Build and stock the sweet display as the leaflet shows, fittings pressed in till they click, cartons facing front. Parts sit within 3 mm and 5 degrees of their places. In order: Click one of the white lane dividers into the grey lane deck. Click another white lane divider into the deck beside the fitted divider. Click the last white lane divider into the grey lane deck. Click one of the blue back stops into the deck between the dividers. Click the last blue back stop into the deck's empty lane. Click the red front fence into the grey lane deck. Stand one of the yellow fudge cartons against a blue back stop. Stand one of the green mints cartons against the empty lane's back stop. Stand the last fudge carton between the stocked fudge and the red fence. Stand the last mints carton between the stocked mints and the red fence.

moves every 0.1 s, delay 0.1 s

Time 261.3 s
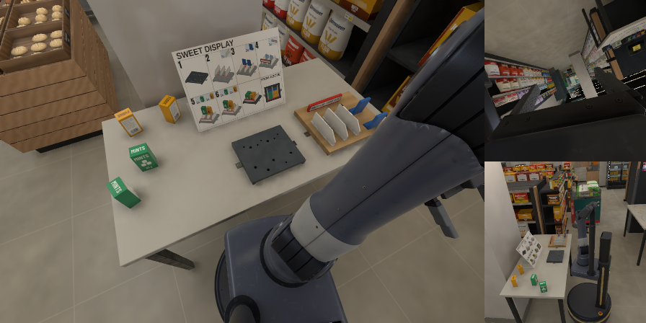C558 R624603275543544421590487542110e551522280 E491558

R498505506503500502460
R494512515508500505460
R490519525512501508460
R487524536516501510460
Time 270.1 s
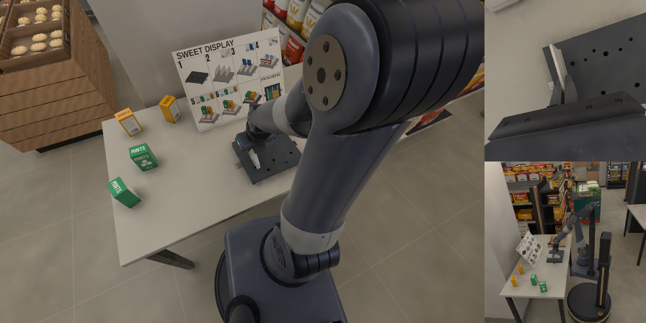C558 R509644352487595528591500542003e530522286 E491558

R500504499
R501503499
R501504500
R501504500
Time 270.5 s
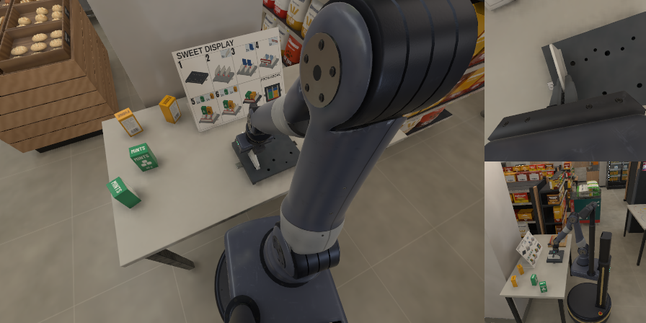C558 R508646352487595528591500542003e529522288 E491558

R500505500
R500506499
R500507499
R501508500
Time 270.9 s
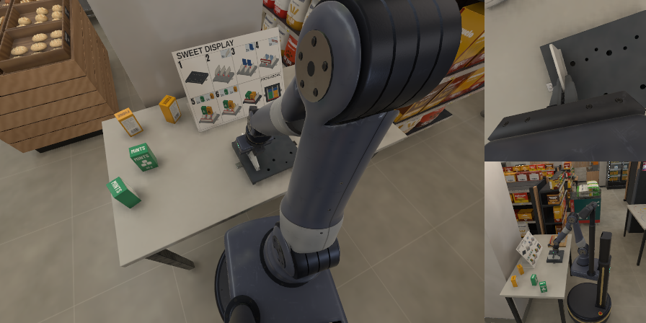C558 R508649352487595528591500542003e529523290 E491558

R501509500499500500500
R501510500
R501513500
R501516500
